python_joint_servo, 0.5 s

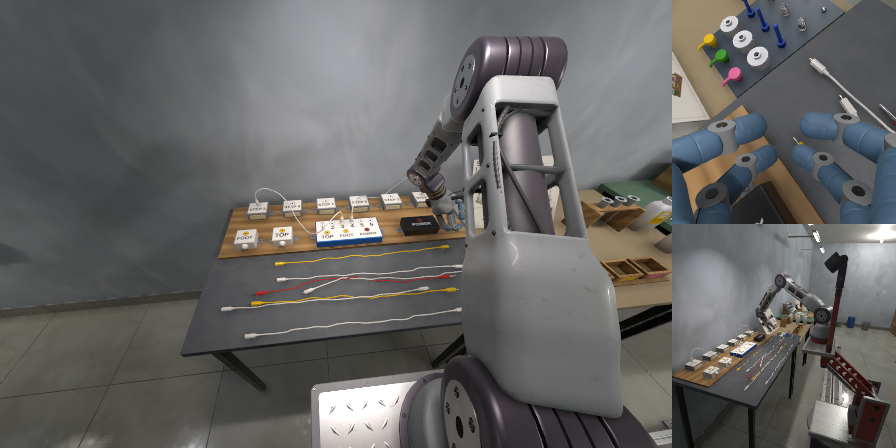R joints 14 55 91 -53 55 -115, 754 -304 129, -24 -61 -75, -80 56 -20, 22, tips 18 -19 131, 18 19 130, -18 13 146, -18 -13 147. Torso joints 517. Base. Head -6 45. Camera 231 182 692, 71 -7 -70, -10 -100 0
arm.servo_j([0.248, 0.960, 1.592, -0.928, 0.952, -2.003])
arm.gripper.move(0.022)
arm.move_thumb(0.018, -0.019, 0.131)
arm.move_index(0.018, 0.019, 0.130)
arm.move_middle(-0.018, 0.013, 0.146)
arm.move_ring(-0.018, -0.013, 0.147)
torso.move(0.517)
base.move(0.000, 0.000, 0.000)
head.move(-0.100, 0.780)

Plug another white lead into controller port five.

arm.servo_j([0.174, 1.001, 1.828, -1.262, 1.010, -1.831])
arm.move_index(0.018, 0.020, 0.131)
head.move(-0.101, 0.780)
